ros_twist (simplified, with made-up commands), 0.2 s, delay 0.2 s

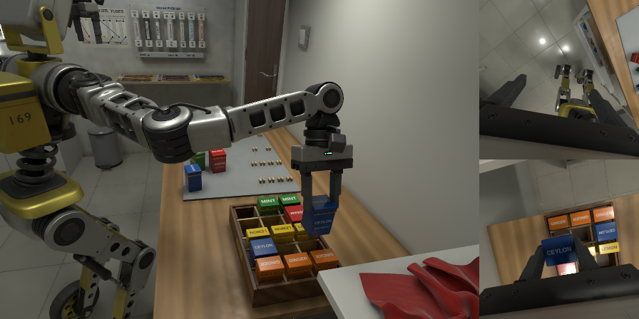R 173 -757 177, -23 -24 -94, -73 68 1, 49. L 325 239 411, 0 0 -100, 0 -100 0, 110. Base. Camera -294 -850 507, 75 47 -47, 55 -83 4

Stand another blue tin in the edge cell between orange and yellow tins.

right_twist: {linear: {x: 0.000, y: -0.002, z: -0.002}, angular: {x: 0.00, y: 0.01, z: -0.03}}
right_gripper: {position: 0.039}
left_twist: {linear: {x: 0.000, y: 0.000, z: 0.000}, angular: {x: 0.00, y: 0.00, z: 0.00}}
left_gripper: {position: 0.110}
cmd_vel: {linear: {x: 0.000, y: 0.000}, angular: {z: 0.00}}
